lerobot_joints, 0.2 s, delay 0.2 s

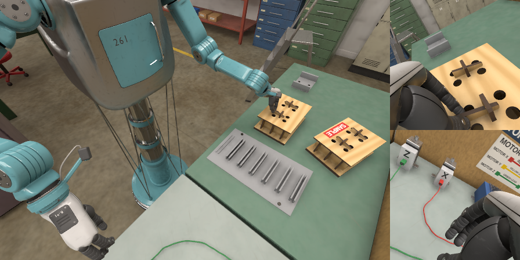R joints 15 68 -27 108 43 -55 53, 450 -396 1117, 3 14 -99, 97 -26 0, 23, tips 15 28 124, 21 65 126, 4 66 125. L joints 24 13 -13 69 -24 -82 108, 517 387 988, 31 3 -95, 4 -100 -2, 0, tips 15 -38 124, 16 -55 126, 7 -44 67. Torso joints 553. Base. Camera 686 -340 1587, -45 49 -74, 75 66 -2
{"right_j1.pos": 15.2, "right_j2.pos": 67.6, "right_j3.pos": -27.4, "right_j4.pos": 108.4, "right_j5.pos": 42.9, "right_j6.pos": -55.3, "right_j7.pos": 52.9, "right_grip.pos": 23, "right_thumb_x.pos": 14.8, "right_thumb_y.pos": 28.0, "right_thumb_z.pos": 124.5, "right_index_x.pos": 20.9, "right_index_y.pos": 65.3, "right_index_z.pos": 125.7, "right_middle_x.pos": 3.8, "right_middle_y.pos": 65.8, "right_middle_z.pos": 125.0, "left_j1.pos": 24.4, "left_j2.pos": 13.1, "left_j3.pos": -13.3, "left_j4.pos": 68.7, "left_j5.pos": -24.0, "left_j6.pos": -81.5, "left_j7.pos": 108.5, "left_grip.pos": 0, "left_thumb_x.pos": 15.3, "left_thumb_y.pos": -37.8, "left_thumb_z.pos": 124.5, "left_index_x.pos": 16.1, "left_index_y.pos": -55.1, "left_index_z.pos": 125.9, "left_middle_x.pos": 6.7, "left_middle_y.pos": -43.6, "left_middle_z.pos": 67.2, "t1.pos": 552.8, "forward.pos": 0.0, "left.pos": 0.0, "turn_left.pos": 0.0}

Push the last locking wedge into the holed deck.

{"right_j1.pos": 15.2, "right_j2.pos": 67.7, "right_j3.pos": -27.4, "right_j4.pos": 108.4, "right_j5.pos": 42.9, "right_j6.pos": -55.3, "right_j7.pos": 53.0, "right_grip.pos": 24, "right_thumb_x.pos": 14.7, "right_thumb_y.pos": 27.8, "right_thumb_z.pos": 124.5, "right_index_x.pos": 20.9, "right_index_y.pos": 64.7, "right_index_z.pos": 125.7, "right_middle_x.pos": 3.7, "right_middle_y.pos": 65.8, "right_middle_z.pos": 125.0, "left_j1.pos": 25.0, "left_j2.pos": 13.0, "left_j3.pos": -13.3, "left_j4.pos": 68.0, "left_j5.pos": -24.1, "left_j6.pos": -81.2, "left_j7.pos": 108.5, "left_grip.pos": 0, "left_thumb_x.pos": 15.4, "left_thumb_y.pos": -42.3, "left_thumb_z.pos": 123.1, "left_index_x.pos": 16.5, "left_index_y.pos": -50.8, "left_index_z.pos": 124.6, "left_middle_x.pos": 6.7, "left_middle_y.pos": -43.6, "left_middle_z.pos": 67.3, "t1.pos": 552.8, "forward.pos": 0.0, "left.pos": 0.1, "turn_left.pos": 0.0}
